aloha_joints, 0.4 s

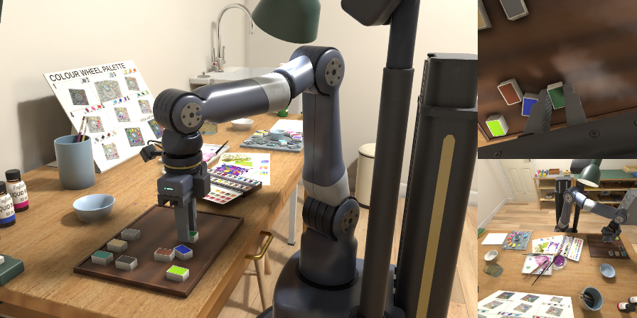R joints -59 18 74 0 89 57, 273 358 33, -1 -1 -100, 4 -100 1, 19. Torso joints 128. Base. Camera -57 970 402, 33 -89 -32, -94 -35 -1
[-1.032, 0.312, 1.294, 0.003, 1.546, 0.990, 0.17, 0.128, 0.000, 0.000, 0.000]

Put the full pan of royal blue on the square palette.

[-1.032, 0.313, 1.316, 0.004, 1.521, 0.990, 0.09, 0.128, 0.000, 0.000, 0.000]
